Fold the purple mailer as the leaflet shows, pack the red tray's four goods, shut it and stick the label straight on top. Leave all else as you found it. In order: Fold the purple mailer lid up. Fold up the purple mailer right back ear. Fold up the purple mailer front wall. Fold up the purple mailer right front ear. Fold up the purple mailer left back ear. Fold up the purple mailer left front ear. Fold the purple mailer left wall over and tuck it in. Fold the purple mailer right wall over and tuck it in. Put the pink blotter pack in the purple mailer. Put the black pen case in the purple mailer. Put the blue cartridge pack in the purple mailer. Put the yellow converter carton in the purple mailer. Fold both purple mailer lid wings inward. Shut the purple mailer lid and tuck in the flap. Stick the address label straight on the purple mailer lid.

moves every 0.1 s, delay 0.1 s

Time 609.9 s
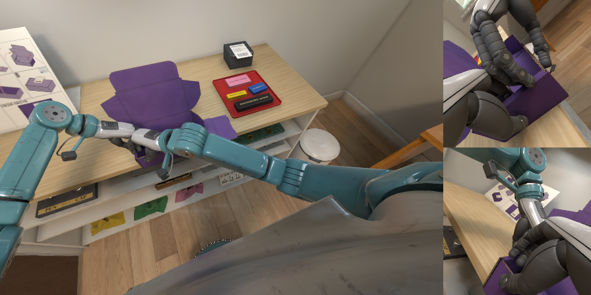C557 R437618317454589498423461551027t516526625i522569626m504566625e547604292 L425627329505600504410507456008t515457623i520435625m505433624e401584249

Rt497503499i498496499m499503500 Li500498500m500498500
Lt501501500
Rt497503499i498495499
R502513505i498494499 Lm500501500
R502514504t497504499 Lm500503500
R502516504i499493499 Lm500504500
Ri499492499m500503501 Lm500504500
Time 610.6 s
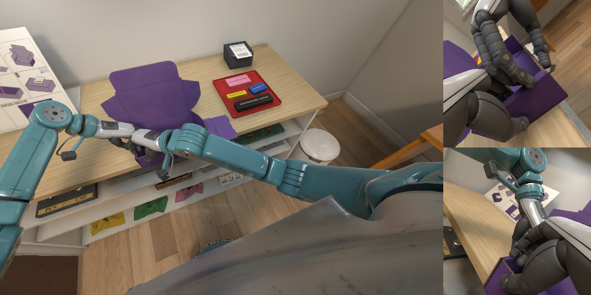C557 R437618316453588498423460550026t515527624i521570626m504566625e547605292 L425627329506600504410507456010t516458623i520433625m505433624e401584250

Ri499491499m500503501 Lm500504499
Lm500504499
Ri498490498
R502515504i498489498 Lt500498499i500501499m500506498
R503513504 L500500501499501500500i500502499m500506498
R503511503i498488497 L500500501497501499500t500511502i500500501m499499501
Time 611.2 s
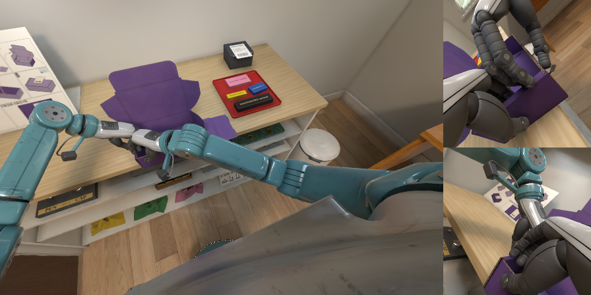C557 R437618316453588498423460551026t515527624i521570626m504567625e547605292 L425627329506600503410507457008t515458622i520434624m505435624e401583250

R503508503i498487497 L499500501496500498500i501500501m500497501
R503505502499500496500i499486497 L499500501496500498500
R503500500 L499500501497500499500i500504501m500498501
R503496499i499486496 Lt500499500i500499500
R502499500t500503499i499486496 L500500501t500492498i500503499m500502500
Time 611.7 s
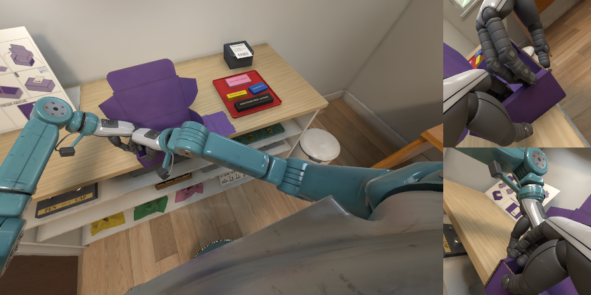C557 R438617316456590498422463551023t513527624i521565626m504566625e547604292 L425627328508600497410506457020t515468624i521435626m504432625e402582252

R500504502t501503500 Lt501486496i500507498m500505499
R500508503t502502500i499493498m501503501 Lt501482494i499510497m500506498
R501511503i499494498
R501514503t502503500i499495498 Lt502488496i500505498
R502517503i499496498 Lt501493498i500503499
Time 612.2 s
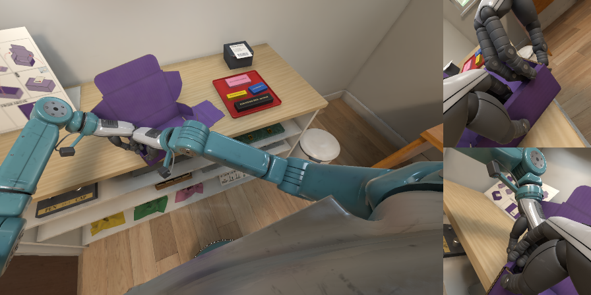C557 R438618317455589498423462551022t514527625i521562624m504565624e547604293 L425627329508600497410506456008t515461623i520439624m504438623e402582253

R502517503i499497499m501505502 Lt501498500i500501500m500499501
Lt500501500i499500500
Rt500502499i498498500m501505503 Li500499500m500498500
Lt500501500i500498500m500497500
Ri498499501m502505503 Lt501501499i501497500m500497500
